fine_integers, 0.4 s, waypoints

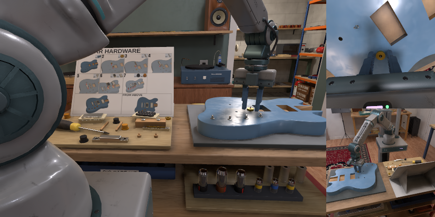R 530 -396 936, 0 0 -100, -53 -85 0, 28. Camera -96 -152 1134, 95 7 -31, 7 -100 -2
53024,-39623,93627,30183,-8639,-52,2817

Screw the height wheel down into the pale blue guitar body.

53013,-39643,93601,30743,6425,-99,2817
